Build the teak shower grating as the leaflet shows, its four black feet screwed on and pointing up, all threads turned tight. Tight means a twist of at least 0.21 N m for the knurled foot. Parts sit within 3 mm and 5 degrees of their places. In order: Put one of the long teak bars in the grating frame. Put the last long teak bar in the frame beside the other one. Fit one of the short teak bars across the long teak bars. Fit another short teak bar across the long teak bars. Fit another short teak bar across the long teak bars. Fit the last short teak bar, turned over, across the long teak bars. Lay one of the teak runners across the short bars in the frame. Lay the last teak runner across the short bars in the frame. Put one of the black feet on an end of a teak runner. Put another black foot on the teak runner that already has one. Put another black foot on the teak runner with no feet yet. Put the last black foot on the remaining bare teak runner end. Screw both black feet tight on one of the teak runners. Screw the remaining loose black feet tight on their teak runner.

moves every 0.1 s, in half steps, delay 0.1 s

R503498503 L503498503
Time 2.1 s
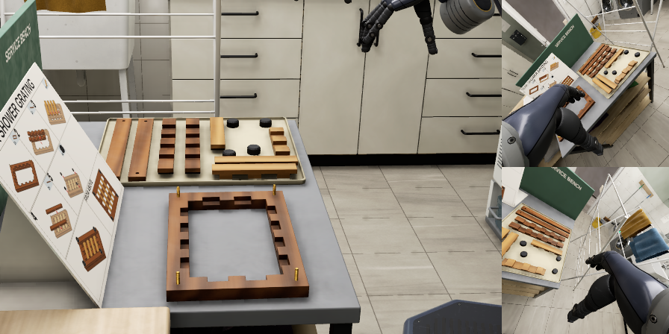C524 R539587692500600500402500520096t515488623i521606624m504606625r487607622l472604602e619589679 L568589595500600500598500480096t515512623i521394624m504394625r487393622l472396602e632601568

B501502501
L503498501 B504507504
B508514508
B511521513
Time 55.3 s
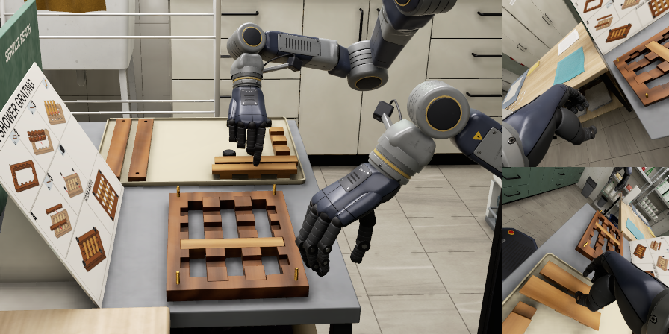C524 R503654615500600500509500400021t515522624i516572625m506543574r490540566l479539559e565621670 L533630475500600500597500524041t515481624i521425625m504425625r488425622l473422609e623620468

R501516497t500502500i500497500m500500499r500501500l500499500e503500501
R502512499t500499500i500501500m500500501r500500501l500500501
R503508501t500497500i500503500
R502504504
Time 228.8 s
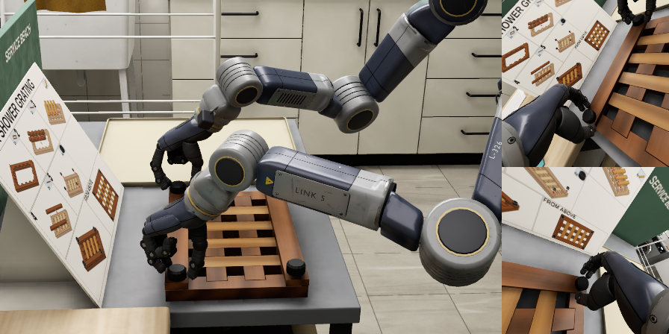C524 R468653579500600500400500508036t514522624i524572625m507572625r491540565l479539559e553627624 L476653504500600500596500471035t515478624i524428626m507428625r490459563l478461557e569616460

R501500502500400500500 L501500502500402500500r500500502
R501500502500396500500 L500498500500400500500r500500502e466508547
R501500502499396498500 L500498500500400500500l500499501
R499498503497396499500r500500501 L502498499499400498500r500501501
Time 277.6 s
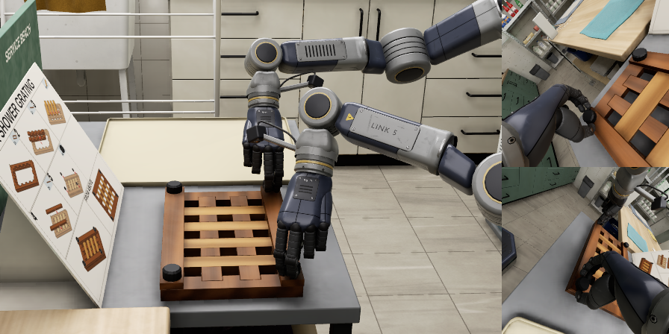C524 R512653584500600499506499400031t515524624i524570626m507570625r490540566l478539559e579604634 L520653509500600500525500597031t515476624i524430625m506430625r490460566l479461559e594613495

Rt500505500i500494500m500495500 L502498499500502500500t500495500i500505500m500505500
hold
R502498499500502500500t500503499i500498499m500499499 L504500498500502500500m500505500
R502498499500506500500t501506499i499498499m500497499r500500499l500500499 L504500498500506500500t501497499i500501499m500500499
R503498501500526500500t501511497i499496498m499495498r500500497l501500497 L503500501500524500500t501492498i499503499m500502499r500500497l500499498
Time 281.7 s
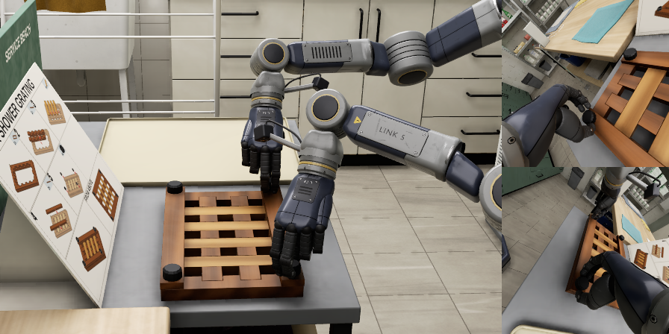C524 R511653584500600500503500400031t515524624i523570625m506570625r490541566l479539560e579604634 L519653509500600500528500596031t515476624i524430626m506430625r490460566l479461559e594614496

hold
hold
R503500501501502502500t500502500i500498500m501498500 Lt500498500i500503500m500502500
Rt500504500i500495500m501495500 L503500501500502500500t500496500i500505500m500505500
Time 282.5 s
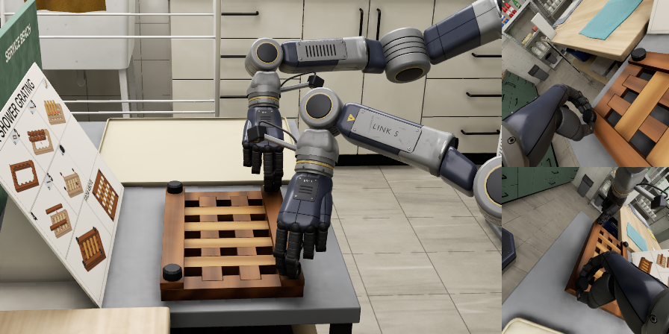C524 R511653584500600500501500400026t515526624i524567626m506566625r490541566l479539560e581606636 L520653509500600500530500596025t515474625i524433626m506433625r490460566l479461559e596616494

R503498501500572500500t502511497m500496498 L504500498500574500500
R504498498500592500500t502511497i499494498m499494498r500500497l501501497 L504498498500594500500t500493498i500505499m500504499r500500497l501500497
R504498498500598500500t502510498i499493498r500500497l501500497 L504498498500602500500t500492498r500500497e557524435
R503498497500596500500l500500498 L502500499500602500500t500491498i499506499m500505499l501499498
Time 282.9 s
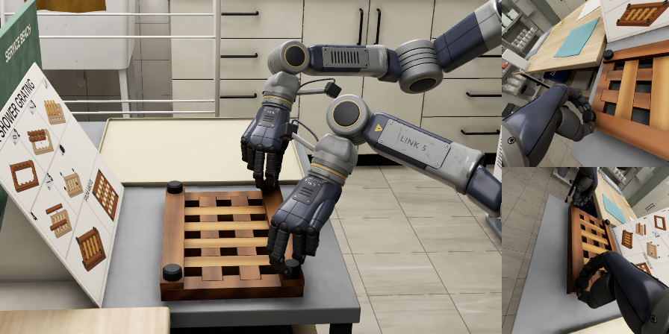C524 R512653585500600500446500416023t514528624i523567625m506566625r490541562l479539556e592616643 L520653509501600500578500562023t516472624i524434626m506433625r490460562l479461556e606621481

R503498497500596500500r500500497l500500498 L502500499501600502500t500490497i499507498r500499497l500500498
R504498498500596500500 L502498499503600501500l500500498e533490449
R502498499500594500500t503511497r500501497l500501498 L502498499502598499500r500499497l500500498
R501498497500594500500 L502498499500596500500m500505498l500499498
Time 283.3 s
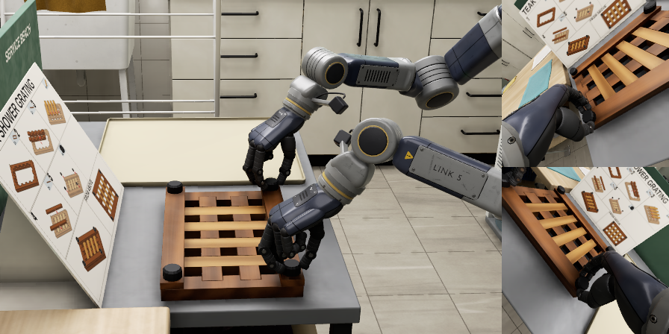C524 R512653584500600500404500472023t514528624i523566625m506566625r490540559l479539554e597622638 L520653509501600500600499492022t515472624i524435625m506434625r490459559l479460553e614620470

R502498499501594502500 L502498499500596500500
R502498499503592501500r499501498l500501499e462488442 L502498499500596500500r500499499l500499499
R502498499502594499500 L502498499502598499500
R500496500502598499500 L502500499502602499500
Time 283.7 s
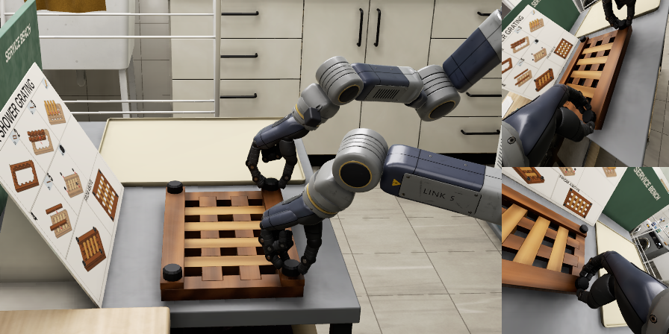C524 R512654584500600500408500540023t514527624i523566625m506565625r490542557l478541552e591621626 L520653508501600499569499428022t516472624i524435625m506434625r490458557l478459552e607611467

R500496500502592499500t502506499i500497500m500498500 L503498501500594500500t500494499i499503499m500502499
R502496499502576499500t500501500i500499500m500499500r500500501 L503498501500576500500t500499500i500501500m500501500
R504496500501552497500t500499500i500501500m500501500 L503496503502552499500t500502500i500499500m500499500
Rt500498500i500503500m500503500 Lt499503500i500498500m500497500
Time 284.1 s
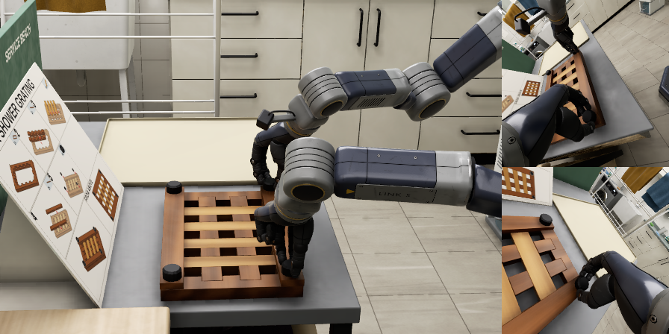C524 R511653584499600500448500586025t513526624i524566625m506566626r490542557l478541552e584615612 L519653508500600500514500401024t517473624i524434626m506434625r490458557l478459551e594601474

R504498500500494500500t501497500i500504500m500504500 L505498502500494500500t499504500i500497500m500496500
R504498500500468500500t501497500i500504500m500504500e507510532 L506498500498468501500i500496500m500496500
R503500503500442500500t501497500r500499502l500499502 L504500500498442501500i500496500r500501502l500501501e548536465
R503500503499418498500m500502500r500499504l501497503 L503500501500416500500m500498500r500503503l501502503
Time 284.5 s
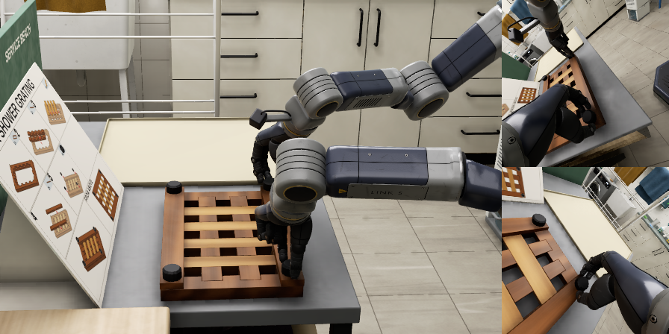C524 R512653584500600500439500579033t514523624i524571625m506571625r490542557l478541552e586618618 L520653508500600500525500403032t516477624i524430625m506429625r490458557l478459551e600606470

R503498501499406498500i500501500l501499505 L503498503500402500500t500501500r500501506l501502505
R503498501500406500500 L504496505500402500500r500500505e556558504
R503500501500408500500r500500502l500500502 L502498504501404502500r500500503
R501500502498408501500r500500502l500500502e526502556 L501498502500404500500r500500502l500500502
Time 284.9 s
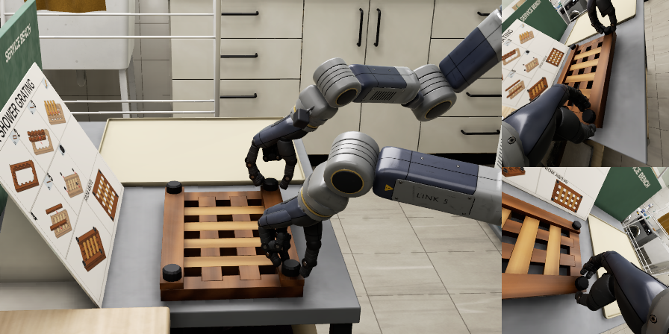C524 R512653584500600500403500522035t514522624i524572625m506572625r490541561l479540557e594623632 L520653508501600500582499443034t516478624i524428625m506428625r490460563l479461556e613618468

R501500502498408501500r500500502 L501498502500404500500r500500502
R501498502500408500500r500500502l500500502 L501500502500402500500r500500502l500500502
R501500502500406500500r500500502 L503500501500400500500t499501500r500500502
R501500502497404499500r500500502 L502500499499400498500l500500501
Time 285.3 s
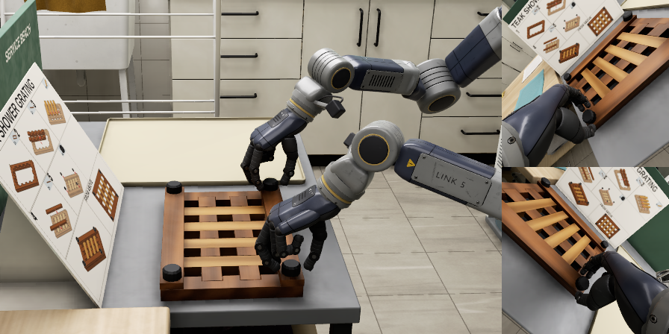C524 R512653584500600501411501454035t515522624i524572625m506572625r490541564l478539559e596620641 L520653509500600501599500512035t516478624i524428625m506428625r490460565l479461559e612623476

R501498502497404499500 L502500499497398499500
R501498502500402500500 L500500500497396499500e436474560
R502498499500402500500t500502500i500498500m501498500 L502500499499396498500t500498500i500502500m500502500
R502496499498414501500t501504500l501500500 L502498499499410498500t500497500m500501500
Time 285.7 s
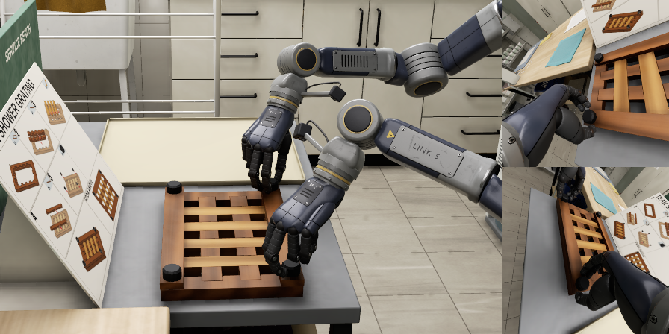C524 R512654585500600501465501407035t515522624i524572625m506572625r490541565l478539559e586610640 L519653509499600501563500577035t515479624i524428625m506428625r490460566l478461559e600619489

R504496498498432501500t500501500m500498500 L505498502499432498500t500499500
R504496498500460500500i500499500 L505498502500460500500t500498500i499502500m500501500
R504496498500484500500t500499500 L504498500t500500501i499500500
Lt500497500i500502500
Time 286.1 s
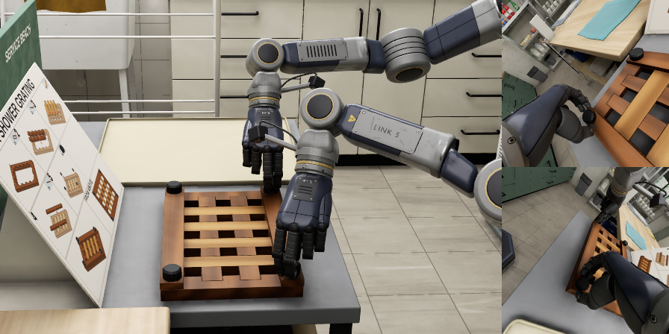C524 R511653584500600500506500400031t515524624i524570625m506570625r490541565l479539559e579604634 L520653509500600501525500597031t515476624i524431625m506430625r490460566l478461559e595615497

Lt500501500i500499500
Rt500502500i500498500m500497500 Lt500497500i500503500m500502500
R502500499t500505500i500495500m500495500 Lt500496500i500505500m500504500
R502500499500502500500i500495500 Lm500504500
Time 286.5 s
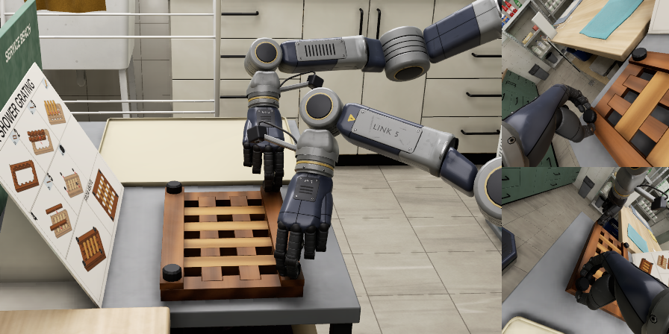C524 R512653584500600500506500400029t515525624i524569625m506568625r490541565l479539559e579603634 L520653509500600500525500597028t515474624i523432626m506431625r490460566l478461559e595615497

Rt501500500i500499500m500499500 L502498499500502500500t500499499i500501499m500499500
R504500500500504500500t500504499i500499499m500498499 L503498501500504500500t500495499i500503499m500500499r500500499
R504500500502522499500t501509498i499497499m500496498r500500497l500500498 L503500501500520500500t501490498i499505499m500503499r500500497l501500497
R503500501502544499500t501511497i499496499m500495498e528524530 L502498499500544500500
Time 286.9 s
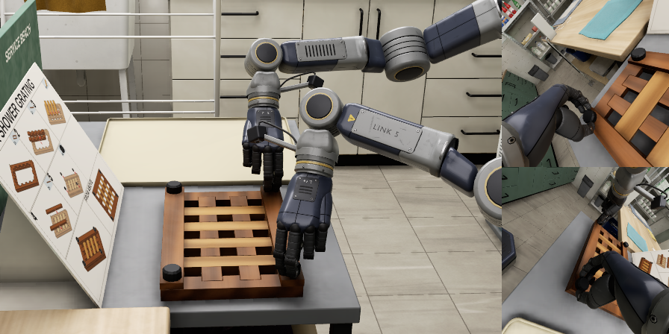C524 R512653584500600500503500400025t515526624i524566625m506566625r490541565l479539559e581605636 L520653509500600500528500596024t515472624i524433625m506433624r490460565l478461559e596616496

R503498501501568502500r500500497l501500497 L504498498500570500500t501493499i499505499r500500497e538522447
R504498500501588502500t501510498i500495499m500494498r500500497 L504500498500592500500r500500497l501499497
R504498498500598500500m500493498l501501498 L504500498500600500500t500493498
R502498499500598500500r500500497l500500498 L504500498500600500500t500491497i499506498r500500497l500499498e553518441
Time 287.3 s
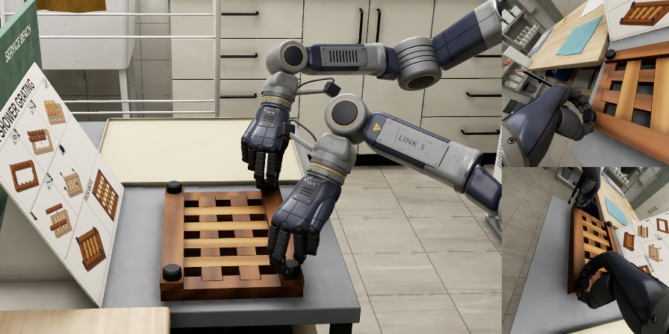C524 R512653584500600501450501414023t514528624i524566625m506567625r490541561l479539556e592614643 L520653509500600500576500565023t516472624i524434626m506434625r491460561l479461555e607622483

R502498499500596500500i499495499l500500498 L502500499500600500500t499490497m500503499r500500497l500500498
R502498499500596500500t502510498r500501497l500500498 L502500499500600500500i499507498l500500498
R502498499500596500500 L502498499501598502500m500504499r499499498l500499498
R503498501501594502500r500501498l500501498 L502498499502596499500e502472458
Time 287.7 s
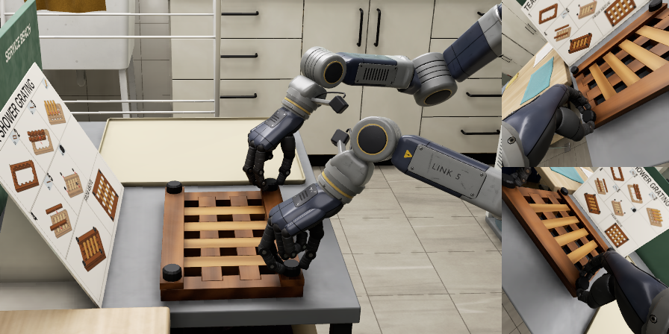C524 R512653584501600500405501469023t514528624i524566625m507567626r490541558l479540553e596621639 L520653509501600500600499496022t515471624i523434625m506434625r491460558l479460552e614622473

R503498501501592502500 L502498499502596499500r500499499
R501498502500594500500e464490441 L503498501500596500500t501491498i500505499r500499499l500499499
R501498502502594499500r499501499l500501499 L503498501500598500500t501490498i499506499
R501498502502596499500 L503500501500602500500r500499499
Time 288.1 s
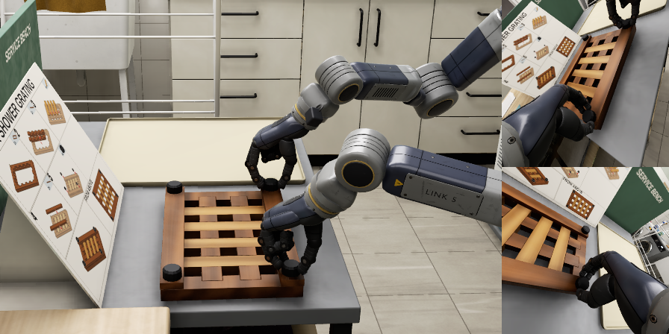C524 R512653584500600499407500538023t515528624i524566625m507566626r490542557l478541552e590620627 L520653508501600499572499431023t515471624i524434625m506434625r490458557l478459551e608613468

R503498501500594500500t501507498i499497499m500496498 L503498501502598499500t500493498i499504499m500503499
R503498503500578500500t500502500i500499500m500499500r501500500l500499500 L503498503502580499500t500499500i500501500m500501500
R503498503500556500500t500499500i500501500m500501500r501499501e472468453 L503498503501556502500t500501500i500499500m500499500r500501501
R505496502500528500500t500498500i500503500m500503500 L503496503501528502500t500502500i500498500m500497500
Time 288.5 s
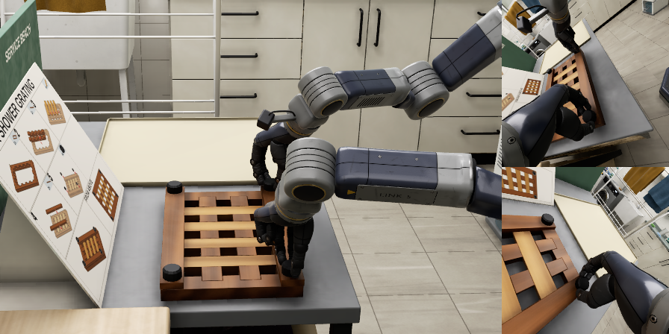C524 R511653584500600500447500585025t515526625i524566625m507567626r490542556l478541551e583615613 L519653508501600500516500401024t516473624i524433626m506434625r490458556l478458551e595602474

R504498500500500500500t500497500i500504500m500504500 L505498502500500500500t499503500i500496500m500496500
R503498501500472500500t500496500i500505500m500505500r500500501l501500501 L504500500498472501500t499504500i500496500m500496500
R501500502500446500500r500498503 L503500501498446501500
R501500502500422500500r500499506l501499505 L503500501500420500500i500498500r500500503l500502504e560548466
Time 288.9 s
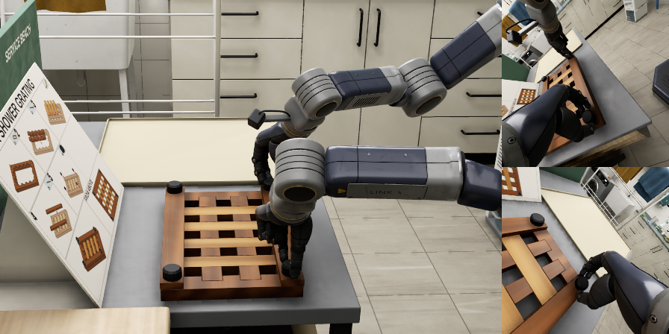C524 R512653584500600500441500581034t515523625i524571625m507572626r491541558l478540552e585617617 L520653508500600500523500403032t515476624i524429626m506429625r490459557l478458551e599607471

R503500501500406500500l500499504 L503498501500404500500r500501504l500501503
R504498500500404500500r500500503e539520572 L503496503500402500500t500501500m500499500l500502505
R503498501498408501500r499500502l500500502 L503496503501404502500r499499504l500500503
R501500502498408501500r499500502 L502498504501404502500r500500504l500500503
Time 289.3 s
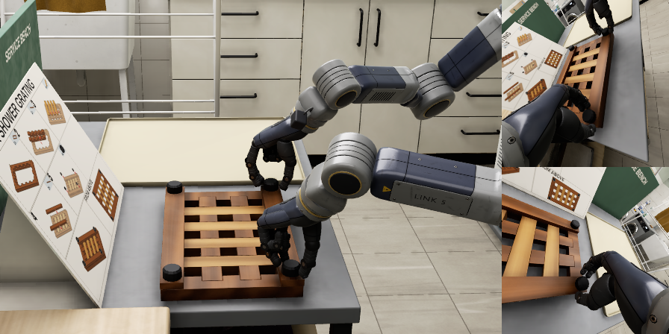C524 R512653584500600501403500526036t515522625i524572625m507573626r491540563l478539556e594622632 L520653508501600500580499440035t515478624i524428626m506428625r490460561l478460555e612616467

R501500502500408500500r500500502l500500502e518494553 L501500502500404500500r500500504
R501498502500408500500r500500502l500500502 L501500502500402500500r500500502l501500502
R501498502497406499500 L500500500500400500500r500500502
R501500502497404499500 L500500500499400498500r500500501
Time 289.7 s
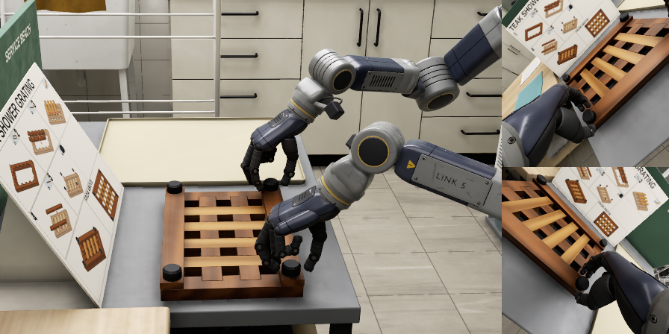C524 R512653584500600501409501458036t515522625i524572625m507573626r490540566l478539559e596619642 L520653509500600501600500508035t515478624i524428626m506428625r490459565l478460558e612622475

R501498502498404501500 L502500499499400498500l500501501e446488553
R501498502498402501500 L502498499497398499500
R500498500500400500500t500502500i500499500m499498500 L502498499499396498500t500499500i500502500
R502496499500410500500t501504499m499498499 L504500500499406498500t500497499i500503499m500501500
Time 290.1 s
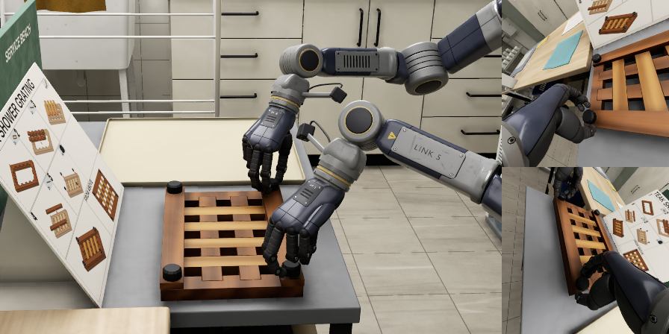C524 R512654585500600501461501408036t515522625i524572625m507573626r490540566l478539559e586610641 L519653509499600501567500574035t515478624i524428626m506428625r490460566l478461559e601619488

R503496497498428501500t501508498i499496499m500496498r500500498l501500499 L504500500499426498500t500493499i500505499m500503500r500500498l501500499
R504496498498454501500t500502500i500499500m500498500r500500499l501500500 L504498500499454498500t500498500i500502500m501500500r500501500l501500500
R504496498500480500500t500504500i500498500m500497500r500500499l501500499 L504496500500480500500t500496500i500502500m500502500r500500499l500500499
Rt500508498i500496499m500496499r500500497l500500497 Lt500503500i500498500m500501500r500500501l500500501
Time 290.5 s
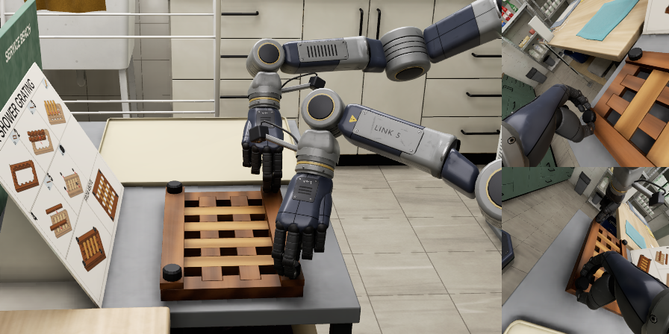C524 R511653584500600499506499400029t515526624i524570625m506569625r490540565l479539559e579603635 L520653509500600500526500597029t515474624i524432625m506429625r490460566l479461559e594615496

Rt499497500i500500501m500501500r500500501l500500501
Rt499497501i500501501m500502501 Lt500501500i500500501
Rt500501500i500501500m500500501 L502500499t500497500i500504500m500504500
R502500499500502500500t501508499i500497499m500497499r500501499l500500499 L502500499500502500500i500505500
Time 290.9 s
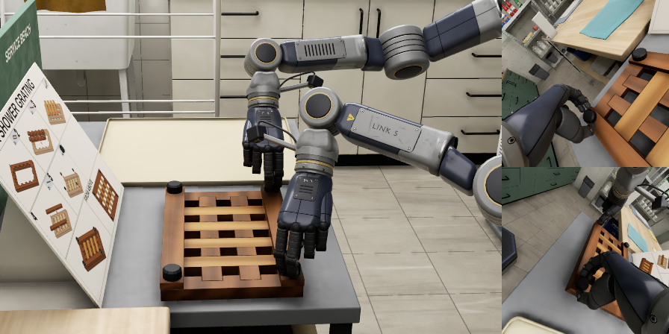C524 R512653584500600500506500400030t515524624i524569626m506569625r490540566l479539559e579603635 L520653509500600500525500597030t515475624i524431626m506430625r490460566l479461560e594615496

R503500501t501513497i499495498m500494498r500500497l500500497 Lt500497500m500504500e496494495
R504498500500504500500i499495499r500500497l501500497 L504500498500502500500t500500501i500502500m501500500
R504498498501516502500m500495499r500500497l501501497 L504500498500516500500t500496499i499504499m500502499r500500498l500500498
R504498498501538502500r500500497 L503500501500538500500t500493499r500500497
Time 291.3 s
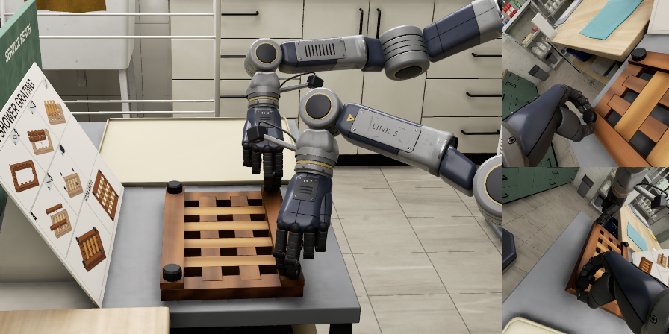C524 R511653584500600500503500400024t515528624i523567625m506567624r490540563l479539556e580604636 L520653509500600500528500596025t515474625i524433626m507433625r490460566l479461560e595615494

R504498498500564500500r500500497l500500498e541534539 L502498499500564500500t500492498i499506499m500504499r500500497l501500497
R504498498500586500500r500500497l500500498 L504498498500588500500m500504499r500500497
R504498498500594500500l500500498 L504500498500598500500r500500497l501499497e557526435
R502498499500594500500r500501497l500501498 L502500499500598500500r500500497
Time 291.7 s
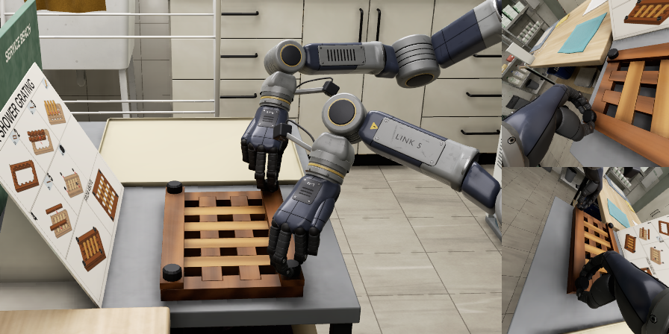C524 R512653584500600501453500412023t514528624i523567625m506567625r490540559l479540553e591613644 L520653509500600500573500569023t515472624i524434626m506434625r490460562l479461556e605621483

R501498497500594500500 L502500499500596500500t500491498i499506498m500504499r500500497l500500498
R501498497498596501500 L503500501500598500500t500490498i499507498m500505499r500500497l500500498e536498448
R502498499498596501500t503510498i500497499r500501499l500501499 L503500501500598500500l500500498
R502498499500594500500 L504498498502598499500t501491498i500506499r500499498l500499498
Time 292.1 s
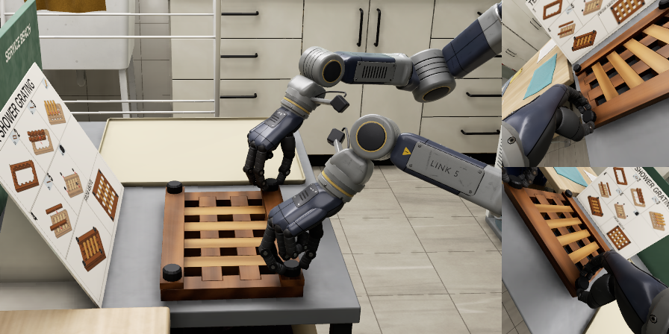C524 R512654584500600500407500464023t514528624i523566625m506567625r490541557l478541552e596620641 L520653509500600500600500502023t515472624i523434626m506434625r491460559l479460553e613621472

R502498499502592499500 L504498498502596499500t501490497
R502498499502592499500t503511497i500496499m500494498r499501499e466492440 L503500501500594500500i499506498m500505498l500499499
R500498500502594499500 L503500501500596500500r499499499l500499499
R501498502502596499500 L504500500502600499500
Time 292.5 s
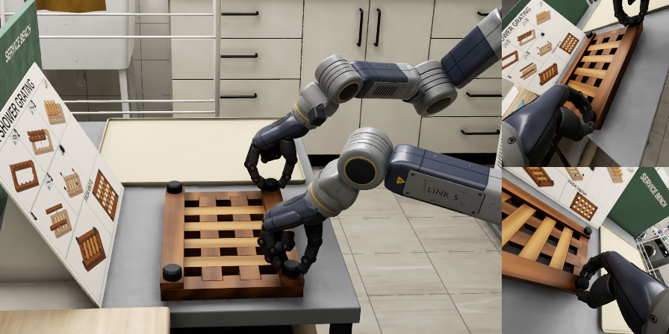C524 R512654584500600499405500532023t514528624i524566625m506567625r490542556l478542551e591620629 L520653508501600499577499436022t515472624i524435626m506434625r491459557l479459552e609613467

R503498501502598499500t502509498m499495498 L503498501502600499500t501492498i499505499m500504499
R503496501502586499500t501503500i500499500m500498500e456464427 L503498501500586500500t500497500i500502500m500502500
R503496501502566499500t500499500i500501500m500501500 L503498503501566502500t500501500i500499500m500499500r501501501
R503496501502536499500t500498500i500502500m500502500 L505496502501536502500t499502500i500498500m500498500
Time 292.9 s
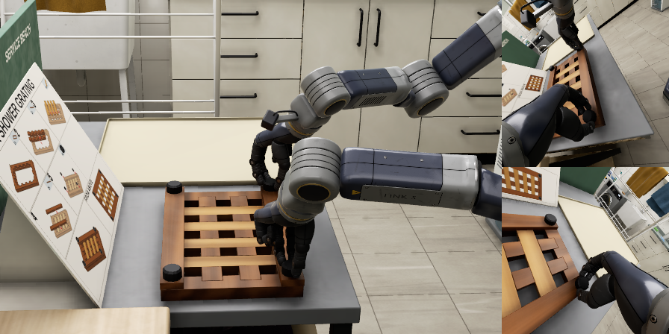C524 R511653584499600500444500583024t514527624i524566625m506567625r490542556l478542551e583614615 L519653508501600500520500402024t516473624i524434626m506434625r490459557l478459551e595603473

R505498502499510498500t500497500i500504500m500504500 L505498502500510500500t499503500i500497500m500497500
R505498502499480498500t500497500i500504500m500504500 L505498502500480500500t499504500i500496500m500496500
R503500503500454500500t501496500r500499502l500499501 L503498501500454500500i500496500m500496500r500501502l501502502
R503500501500430500500r501497503l500500503 L502500499498428501500t500503500r499499505l500502505e555540466
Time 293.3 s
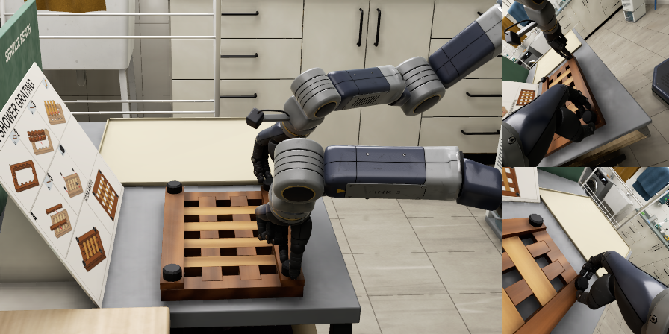C524 R511653584500600500443500582032t514524624i524570625m506571625r490542556l478542551e584616617 L520653508500600500521500402031t515476624i524430626m506430625r491460557l478459551e599606471

R503500501500410500500i500501500m500501500r500499506l500499503 L503500501498408501500r499500505l500501504
R503500501500404500500r500499504l501498506e538520575 L504498505500402500500r500501503l500501503e561556491
R503498501500406500500r500500503 L503496503503402501500r500501503l500500502
R503498501500408500500r500500502l500500503 L501498502501404502500
